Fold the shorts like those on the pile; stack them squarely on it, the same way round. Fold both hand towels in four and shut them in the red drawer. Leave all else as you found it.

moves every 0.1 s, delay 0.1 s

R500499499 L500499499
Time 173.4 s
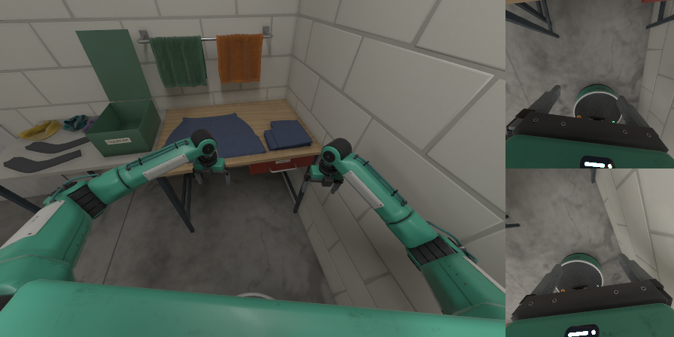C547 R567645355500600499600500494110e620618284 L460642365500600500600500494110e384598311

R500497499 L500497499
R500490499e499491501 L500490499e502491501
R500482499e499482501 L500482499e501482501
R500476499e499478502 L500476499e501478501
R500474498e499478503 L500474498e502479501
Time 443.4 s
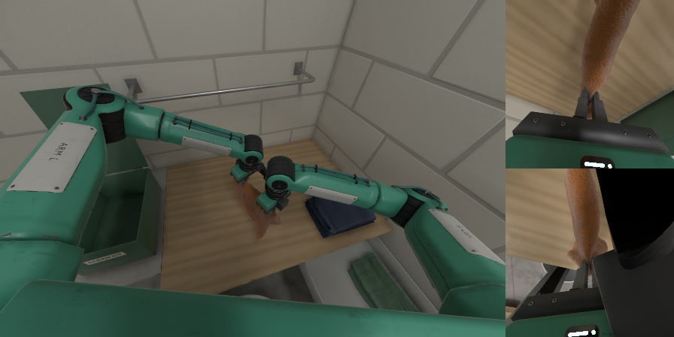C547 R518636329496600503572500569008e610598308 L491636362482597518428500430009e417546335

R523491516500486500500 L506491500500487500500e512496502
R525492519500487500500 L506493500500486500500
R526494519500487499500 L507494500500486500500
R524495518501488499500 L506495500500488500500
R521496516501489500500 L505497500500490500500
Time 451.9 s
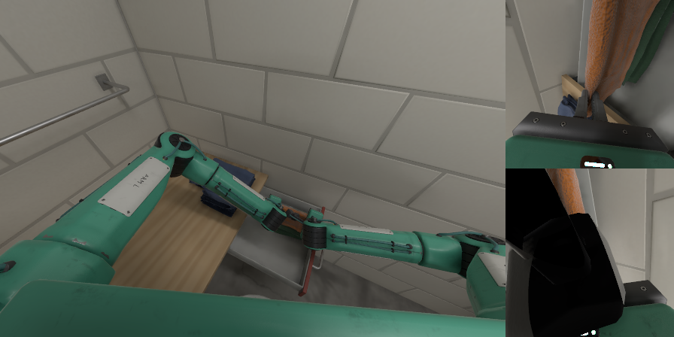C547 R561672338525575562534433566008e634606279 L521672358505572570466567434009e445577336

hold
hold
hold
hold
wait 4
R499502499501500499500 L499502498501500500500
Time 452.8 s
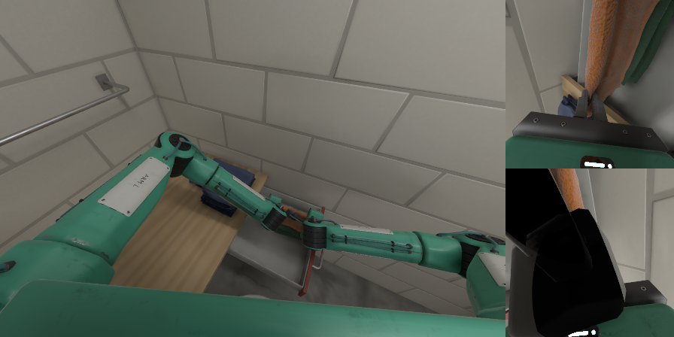C547 R561672338525575562534434566008e634606279 L521672358505572570466567434009e445577336

R499505498502500499500 L499505498e495511498
R498509496502500499500 L498509497502501499500e491520496
R497511495503500499500 L497511495503501498500e493518496
R496512493e495506501 L496512493e498515496
R495513490502500499500 L495512491502500499500e499514496
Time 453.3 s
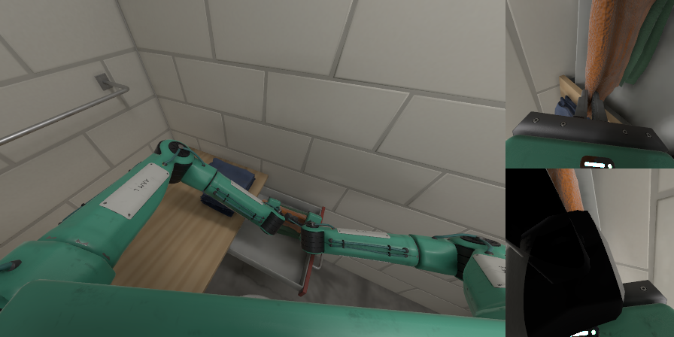C547 R561676337526572564533431564008e633609279 L520676357507570571466569436009e443584334

R494512488 L494512488e493519494
R493511485 L492511485e488522493
R491509484 L491509484e490517494
R491509483 L491509484
R492509484499500500500 L492509483499500501500
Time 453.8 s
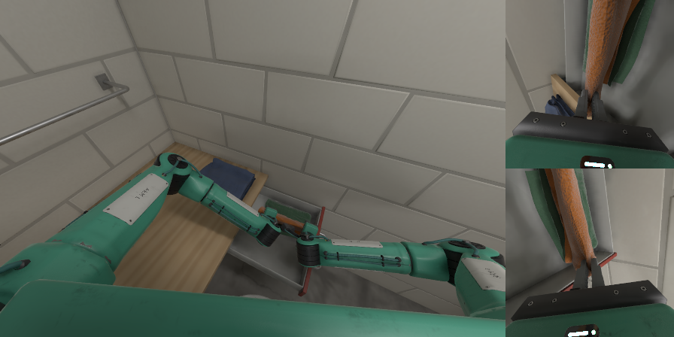C547 R558682331526571565533430563008e630614277 L517682351507569572467570436009e439592332

R492509483497500501500 L492509483498500501500
R491508483497500502500 L491508483498500501500
R491507484498500501500 L491508483497500502500
R491508483497500501500 L491508483496500502500
R491509483496500502500 L491509483496500502500e492510495
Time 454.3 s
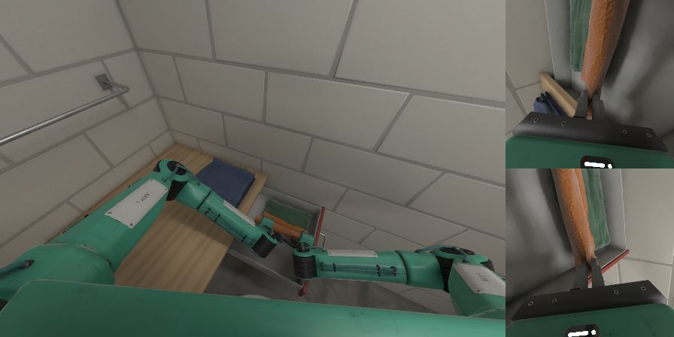C547 R553688321524575562535434567008e627619275 L512688341505573568465565433009e437597330

R491510483494500503500 L491510483494500503500e488515493
R491511483492500504500 L491511483492500504500e490512494
R492510485492500504500 L492510485493500504500
R494509487493500504500 L493509487494500503500
R495507490494500503500 L495507490494500502500
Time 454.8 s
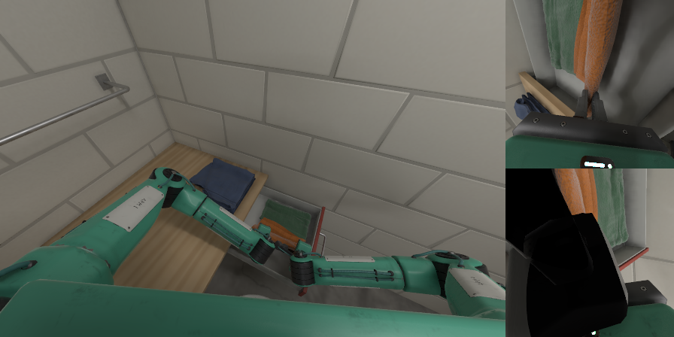C547 R549694313520583553538444573008e627621273 L509694333501580560461556427009e434602328

R496504493496500502500 L497504493496500502500
hold
R499500498
L499499499499500500500
hold
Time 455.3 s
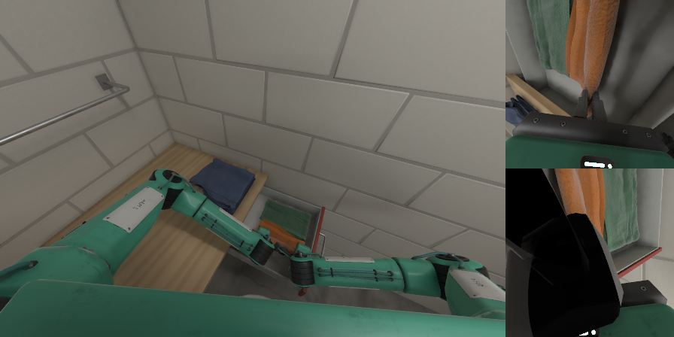C547 R548696310517586548540449577008e626621272 L507696330498583556460551424009e433603327

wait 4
R500500499
hold
hold
hold
R499500498498500500500 L498501498499500501500
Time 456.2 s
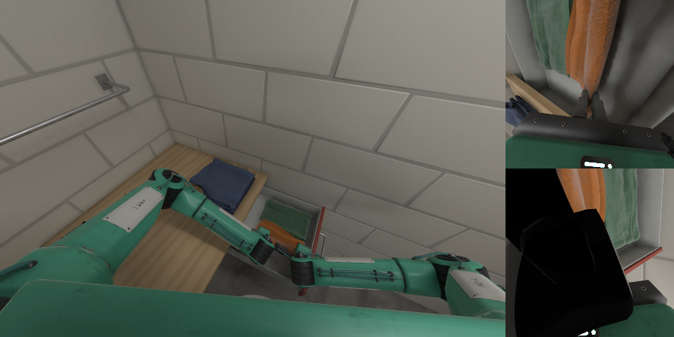C547 R548696310517586548540449577008e627621272 L507696330499583555460550423009e433603327

R498502496497500501500 L497502496497500502500
R496503494495500502500e500498503 L497504494496500502500
R496505492494500503500e500497503 L496505492494500503500
R495506491492500504500 L495506490493500504500
R495507490491500504500 L495507490492499504500
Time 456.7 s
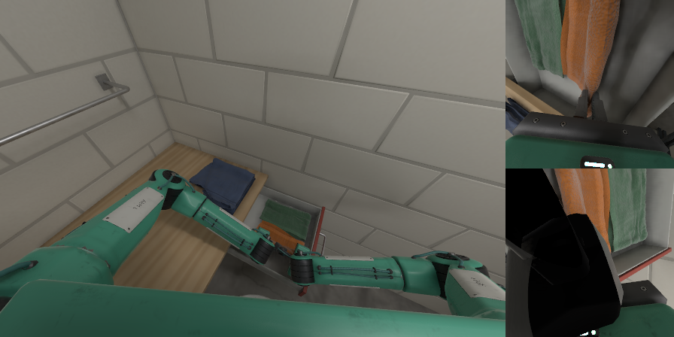C547 R546699307514590541541457580008e627621273 L506699327495587549458542420009e433603327

R495507490491500504500 L495508489491499504500
R495507490492500504500 L495508490491500504500
R496508490492500504500 L494508490492500504500
R496508491491500504500 L495507491492500504500
R495507491491500504500 L495507491491500504500
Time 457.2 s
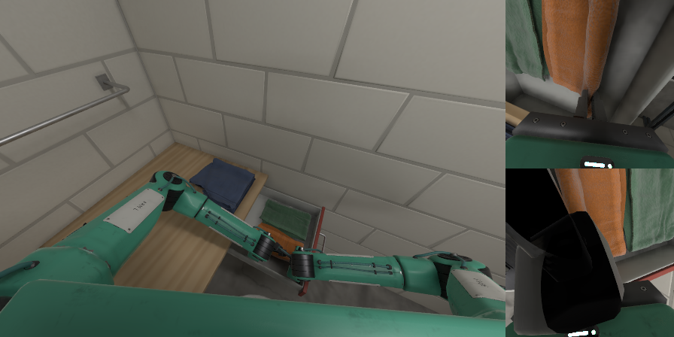C547 R544703303508596527544472586007e627621272 L503703323488593536456528414009e433604326

R495507491491500504500 L495507492491500504500
R495507492491500505500 L495507492491500505500e505501500
R496507492492500505500 L495507491491500505500e506501500
R497506493493500504500 L496506492493500504500e504502499
R497505494493500503500 L497505494494500503500e503503499
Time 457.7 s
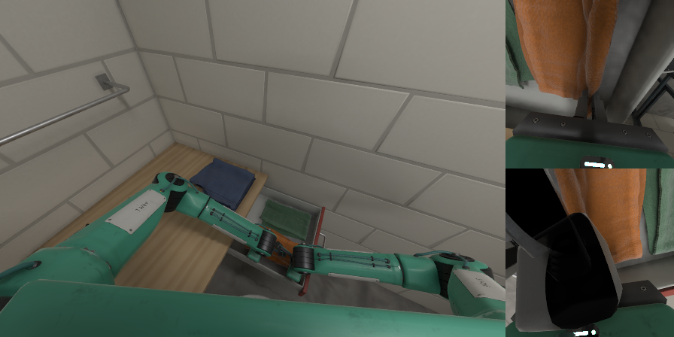C547 R542707298499600509546492589007e627620272 L501708318480596519454508411008e435606326

R497504495494500502500 L497504495495500502500e503502499
R498503496496500501500 L498503496496500502500
hold
hold
hold
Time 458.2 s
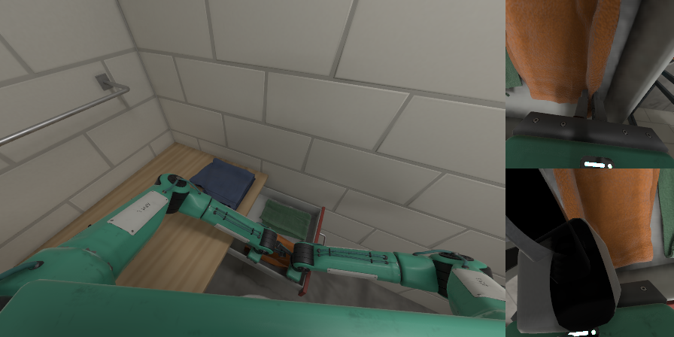C547 R541709296496600502546500589007e627620273 L500710316477596512454500411008e437606325

R499500499500500500521 L499499499500500500520
hold
hold
L499500500
hold
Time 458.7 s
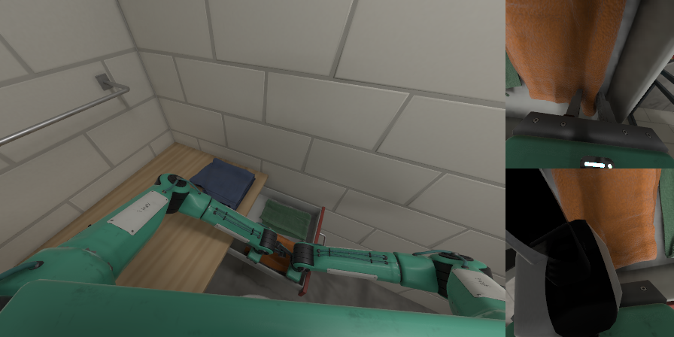C547 R541710296496600502546500589028e627621273 L500709316477596512454500411028e437606325

hold
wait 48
R500495499 L499495499
R500490499 L500490499
R499485499 L500485499
R499481499 L500481499
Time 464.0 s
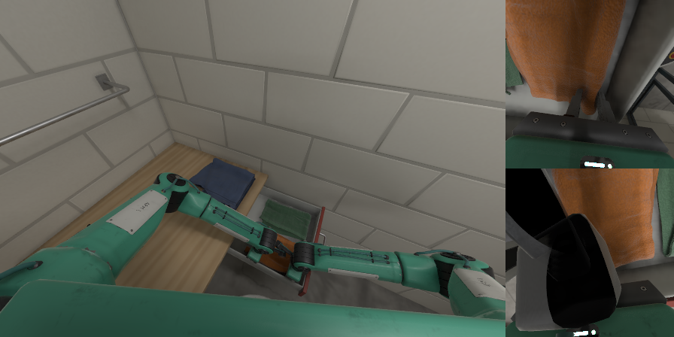C547 R541707296496600502546500589028e628619273 L500707316477597512454500411028e436604326

R499476500 L500476499
R500474500e506489506 L500474499
R501475500 L501474501
R502476502 L501474502
R504476504 L502474504
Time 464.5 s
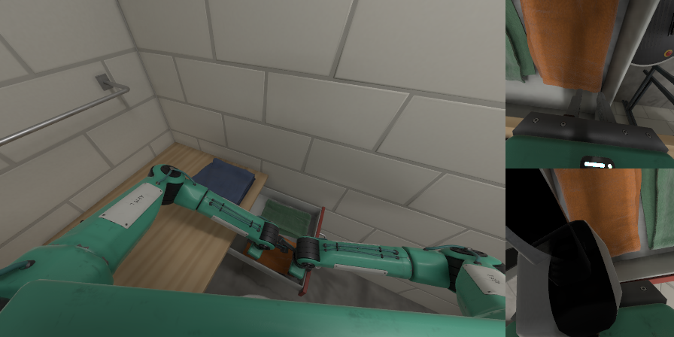C547 R542694297496600502546500589028e632614275 L501694316477597512454500411028e433597330

R507475505 L503474505
R510476506 L504474507e501483507
R511477507 L505475508e502482507
R513477509 L506475511
R514478510 L506476511
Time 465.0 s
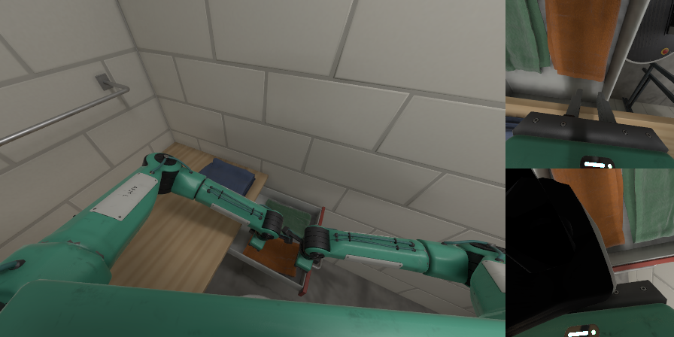C547 R546682300496600502546500589028e636608275 L503681320477597512454500411028e433590333

R513481510 L505479510
R512484509 L505481510
R509488507 L504485509
R506492504 L502490505
R503495502 L500495502
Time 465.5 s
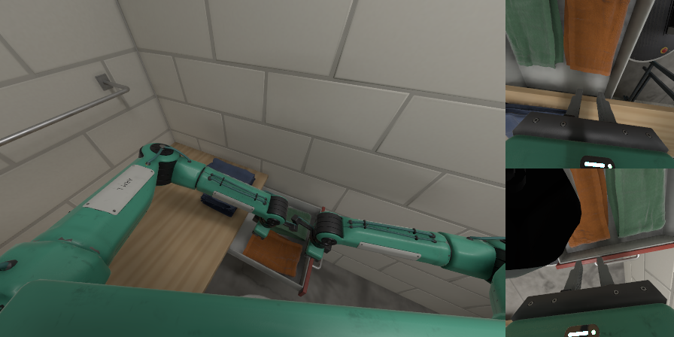C547 R553673305496600502546500589028e642600274 L506670326477596512454500411028e434584335

hold
hold
hold
hold
R502500499502498501510 L499498499500499499500
R505500499504495501500 L497496498500498499500
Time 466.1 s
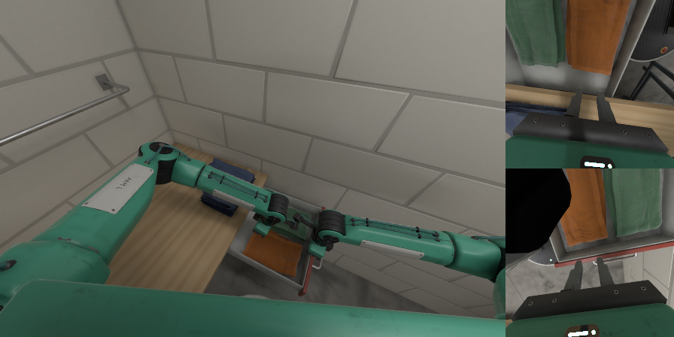C547 R554672306496600502546500589028e642599273 L507669327477596512454500411028e434583335

R508499499505493501500 L495494497500496499500
R510499500507491502500 L493493497500495498500
R512500501509489502500 L491492497500494498500
R514500500510487502500 L489491496500494498500
R515501500510487503500 L488490496500493498500
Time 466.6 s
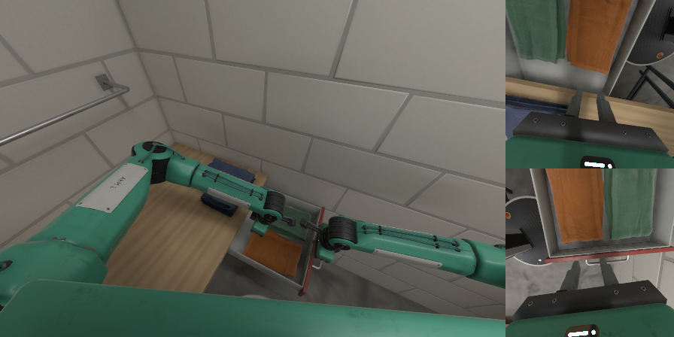C547 R560672307491599514530489595038e650593264 L504666325479597510462501407028e427582335

R514501500510487503500 L487491496500493498500
R513501501510487503500 L485491496500493498500
R513502501510487503500 L485491496499493497500
R513503501510487502500 L484491496499493497500
R512503501510487502500 L483491496500494498500e481492498
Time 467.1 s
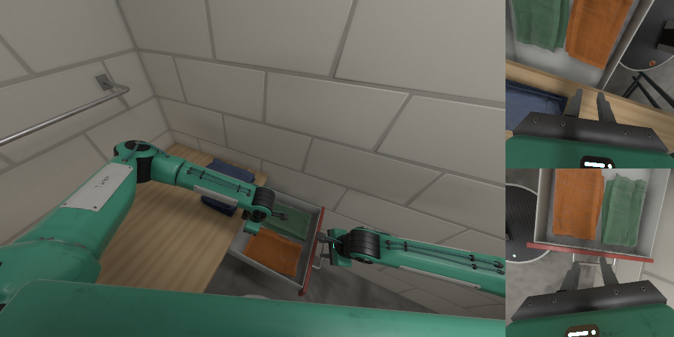C547 R568673307480594528509474596038e656586254 L497661324482598507474502403028e419581334

R512503501510487503500 L483491496500494498500e481492497
R512503501510487503500 L483490496500493498500
R511504500510487503500 L482491496500493498500
R510504500510487503500 L480491496500493498500
R511504501510487503500 L480491496500493498500
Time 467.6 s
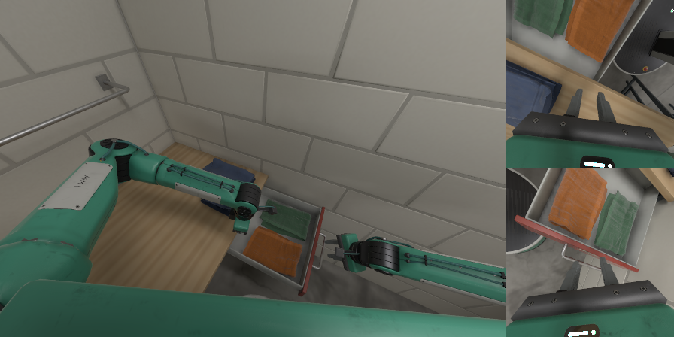C547 R575676308467586538487455589038e659579244 L488656322485599505487503401028e407578331

R510505501510487503500 L480491496500493497500
R511506501510487502500 L478490497499493497500
R511508500510487502500 L475489497499492498500
R511511500510487503500 L472489497500492498500
R511513500510487503500 L471488497500492497500
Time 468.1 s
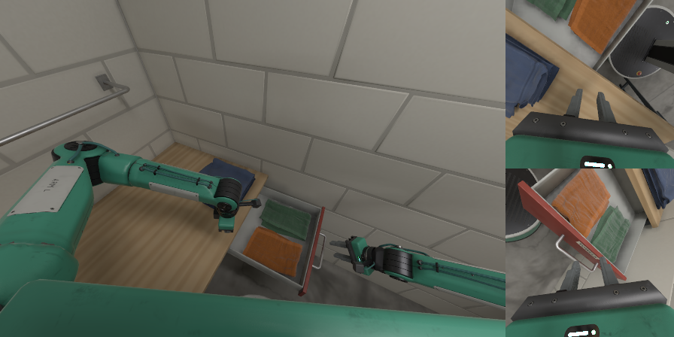C547 R581679309452576544469439573038e661575240 L476651321490599502501503400028e391575325

R510514500510487503500 L471489496500492497500
R510515500510487503500 L470490496500492498500
R508517500510487502500 L470491496499493498500
R506519500510487502500 L471493496499493497500e471490475
R503521501510487503500 L473495495500492497500
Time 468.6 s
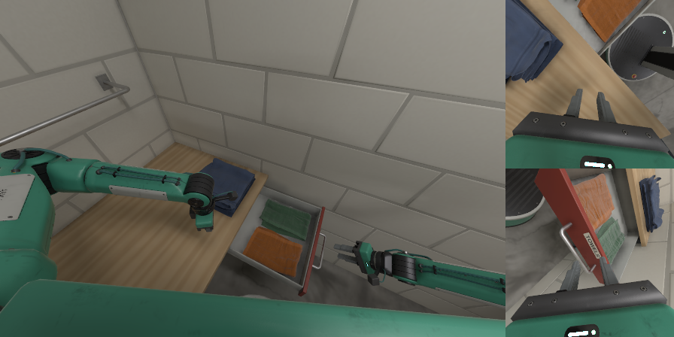C547 R588688310437564543457424549038e660578245 L460646319494600501516502401028e372570313

R501522503509488503500 L475497493500492498500
R496524504507490502500 L478499493500493498500
R491524505506493501500 L482500494500494498500
R490520505504495501500 L487499495500496499500
R493515504503497500500 L491499496500497499500
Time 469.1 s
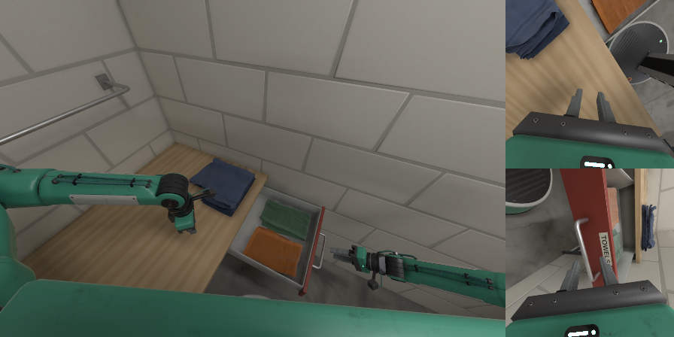C546 R586702312425554538453416526038e654593253 L447644316499600500531501405028e358567297

R496507502502498500500 L496500497
hold
R500499499
hold
L499499499
hold
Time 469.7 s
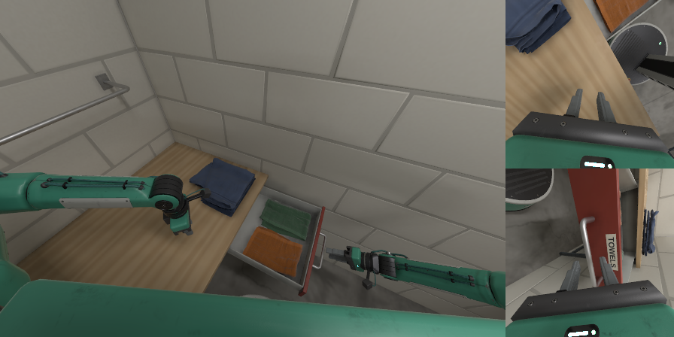C546 R585705313423553537453415523038e653595255 L445644316500600500532500405028e357567296

R499500500
R497501501
R494503502
R492504503500501500500
R490505504
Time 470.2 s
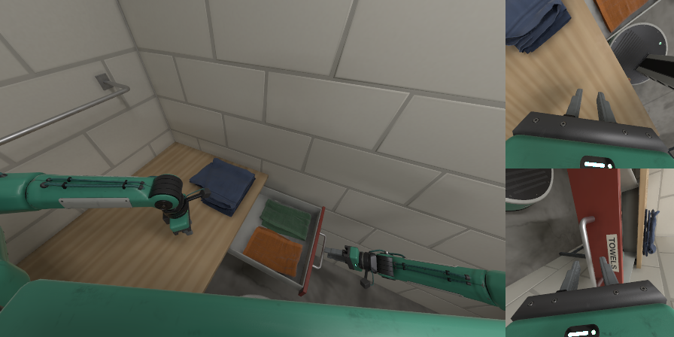C546 R583706314423553537453415523038e652596255 L445644316500600500532500405028e357567296

R489507505
R489507505500500499500
R490506504
R492505503
R494503502
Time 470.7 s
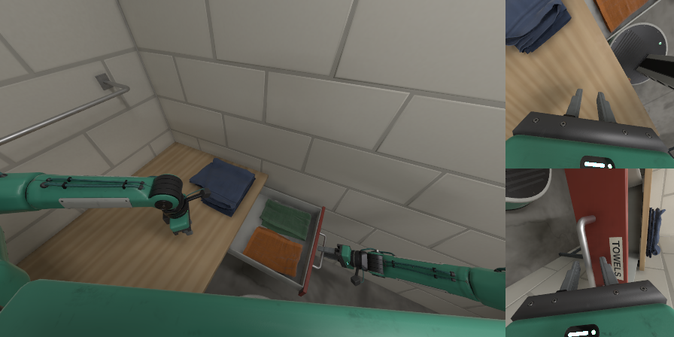C547 R578710317424553537452415523038e649600258 L445644316500600500532500405028e357567295

R496501501
hold
hold
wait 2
R500500499500501500462
hold
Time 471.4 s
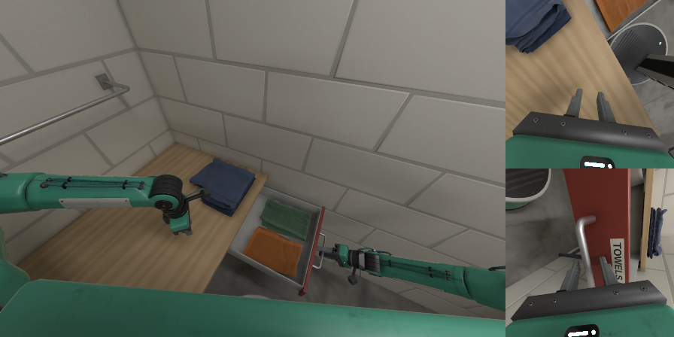C547 R576711318424553538452415524035e648602258 L445644316500600500532500405028e357567296

R500499500500500500500
hold
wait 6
R496498502
R491498504
R484498508
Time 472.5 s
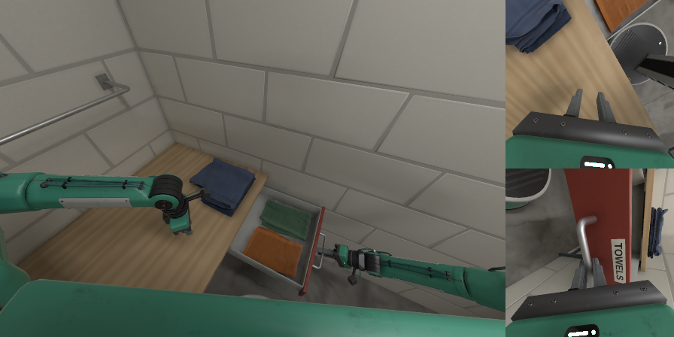C546 R576711318424554538452416524012e648602259 L445644316500600500532500405028e357567296

R478498511
R474498513
R471498514
R471498514
R471498514
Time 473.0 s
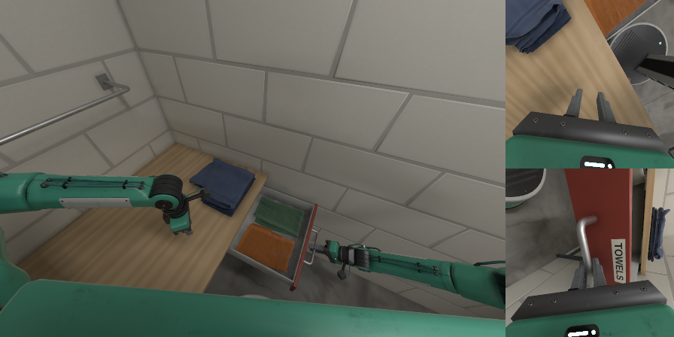C546 R566711322425554538452416524012e645605262 L445644316500600500532500405028e357567296

R471498514
R470498515
R471498515
R472498514
R471498514
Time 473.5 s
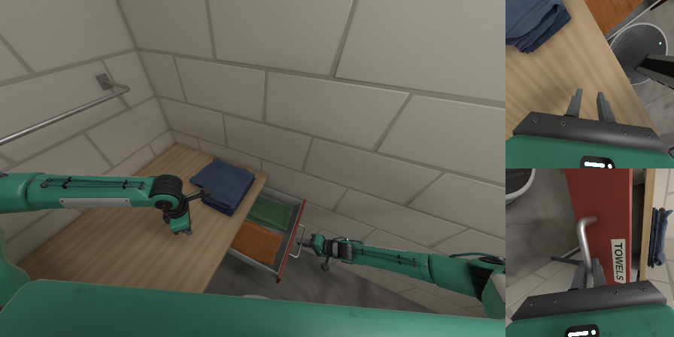C546 R552711329424554538452416524012e639610268 L445644316500600500532500405028e357567296

R471498515
R471498514
R472498514
R472498514
R472498514
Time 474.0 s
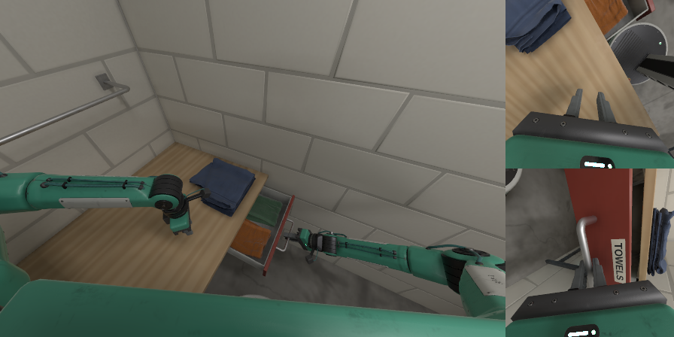C546 R537711336424554538452416524012e630616276 L445644316500600500532500405028e357567296

R472498514500500501500
R471498515
R471498515
R472498514
R473498514
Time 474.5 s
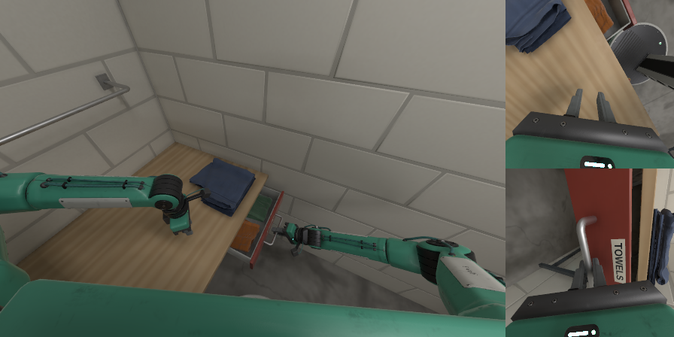C546 R524711342424553537452415524012e622619281 L445644316500600500532500405028e357567296

R472498514
R472498515
R473498514
R476498513
R479498512
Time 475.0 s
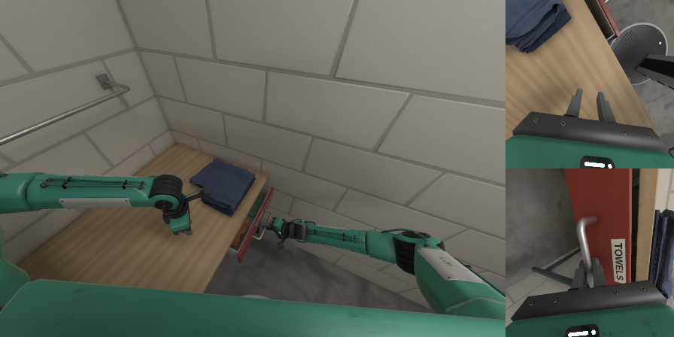C546 R511711349424553537452415523012e612622288 L445644316500600500532500405028e357567296

R483498509
R488498507
R493498505
R496498503
hold
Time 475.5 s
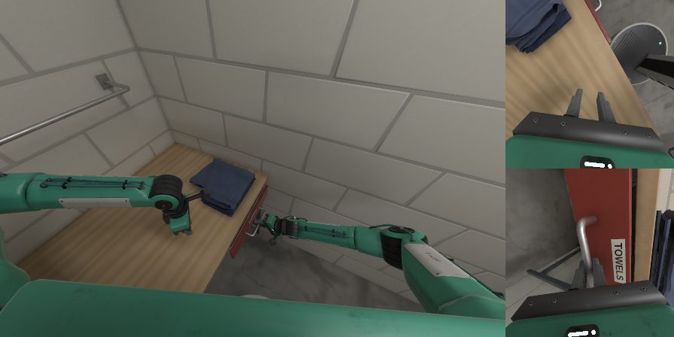C546 R504711352424553537452415523012e606623292 L445644316500600500532500405028e357567296

hold
R496498503
R494498504
R493498505
R493498505
R493498505
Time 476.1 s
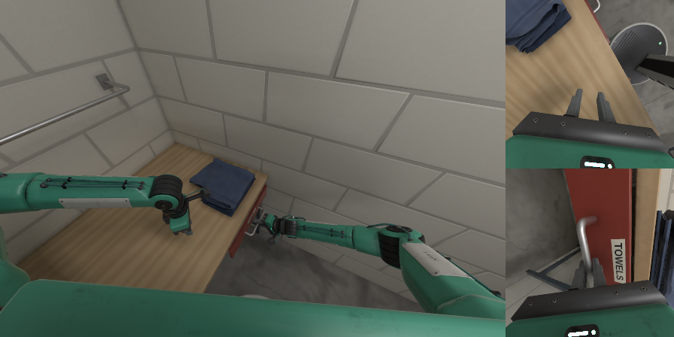C546 R502711353424553537452415523012e605623292 L445644316500600500532500405028e357567296

R493498505
R493498505
R493498505
R493498505
R493498506
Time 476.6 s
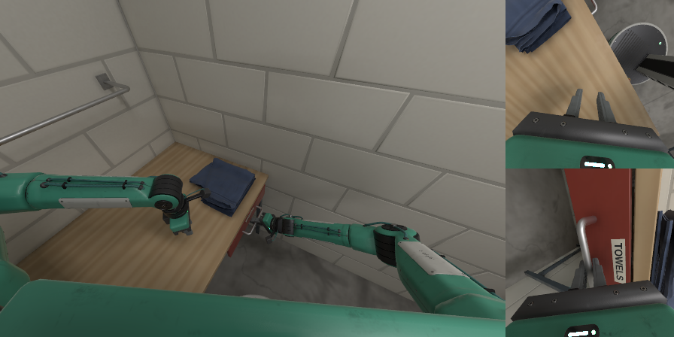C546 R500711354424553537452415523012e603623294 L445644316500600500532500405028e357567296

R493498506
R494498505
R494498505
R493498506
R493498506
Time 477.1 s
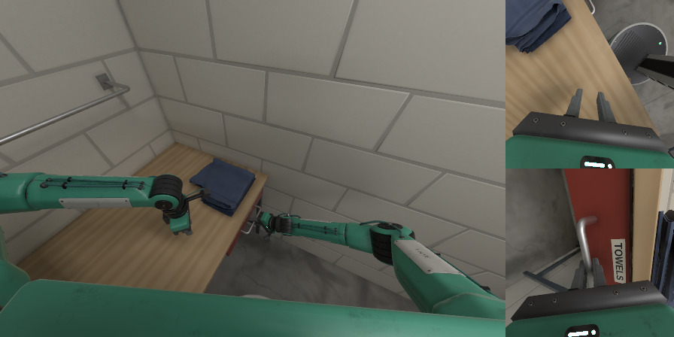C546 R497711356424554537452416523012e600624295 L445644316500600500532500405028e357567296

R493498506
hold
hold
hold
R495497504500501501524
R496497504
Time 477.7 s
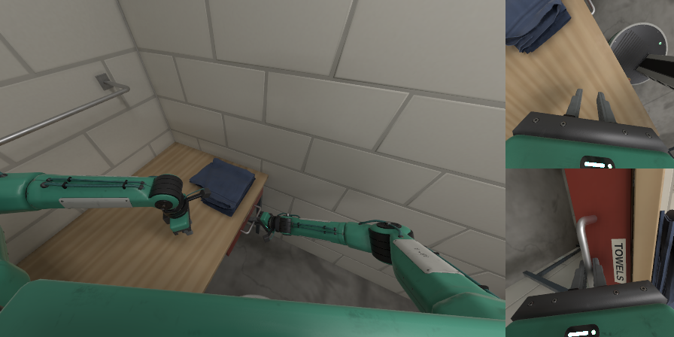C546 R497711356424554537452416523012e600623295 L445644316500600500532500405028e357567296

R497499502500500501500
hold
hold
hold
hold
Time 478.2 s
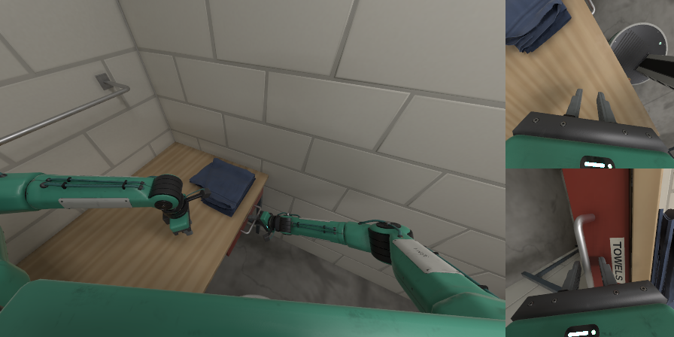C547 R497711356424553537452415523035e599623295 L445644315500600500532500405028e357567295

R501496498
R505494496
R511492494
R516489491
R520486490500501500500
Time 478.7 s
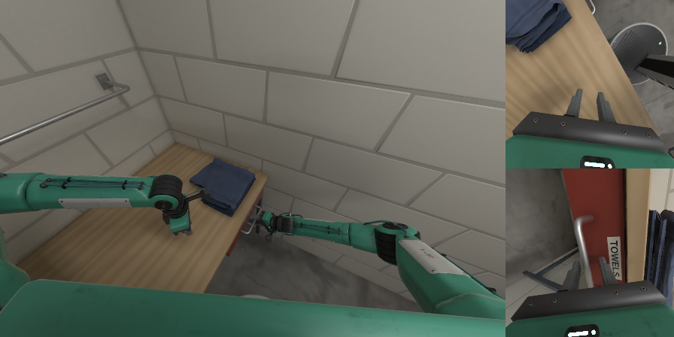C547 R500708355424553537453415523036e603622294 L445644315500600500532500405028e357567295

R521485489
R521484488
R520483489
R520482490
R520482489
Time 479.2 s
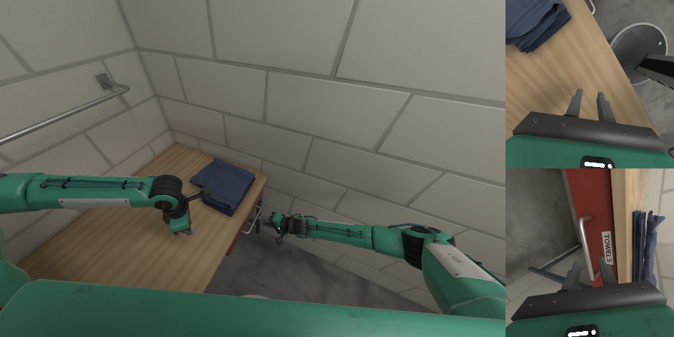C547 R511700349424553538453415524036e617617289 L445644315500600500532500405028e357567295

R520481489
R519481489
R516483490
R513485492
R510488494
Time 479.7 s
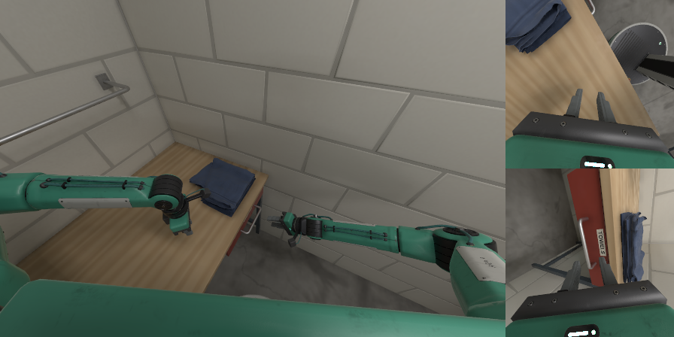C547 R522690344424553538453415524036e631608284 L445644315500600500532500405028e357567295

R506491495
R503495497
hold
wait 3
R501499499
hold
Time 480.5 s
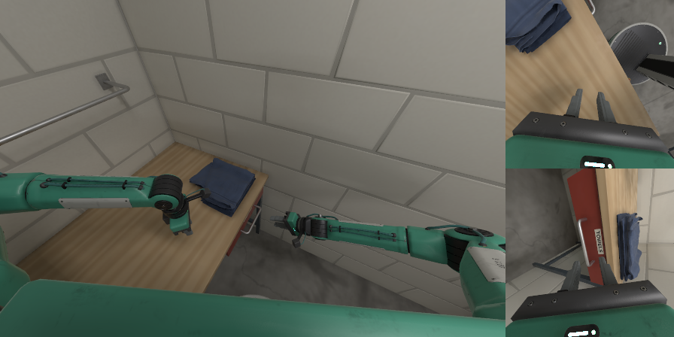C547 R524687342424553538453415524036e633606283 L445644315500600500532500405028e357567295

R501500499
hold
hold
hold
hold
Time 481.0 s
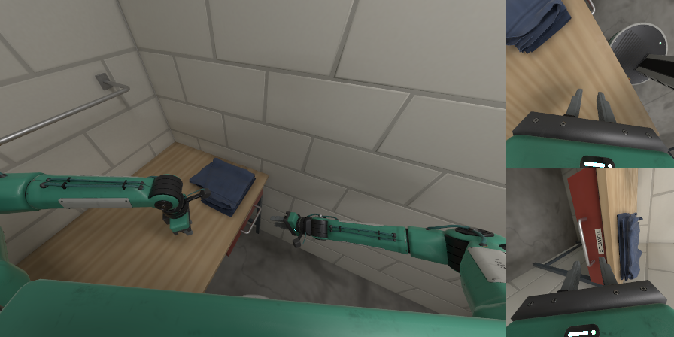C547 R524688342424553538453415524036e633606283 L445644315500600500532500405028e357567295

hold
hold
hold
hold
hold
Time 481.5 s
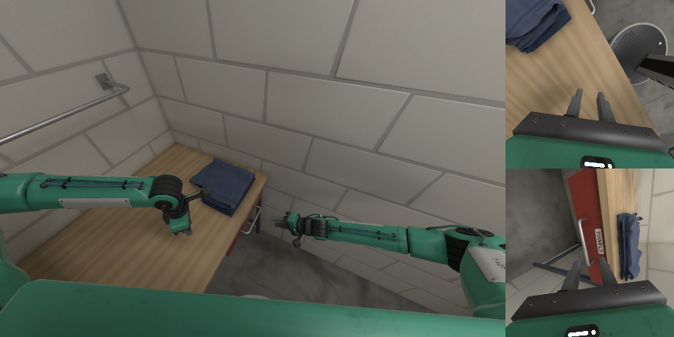C547 R524688342424553538453415524036e633606283 L445644315500600500532500405028e357567295

done
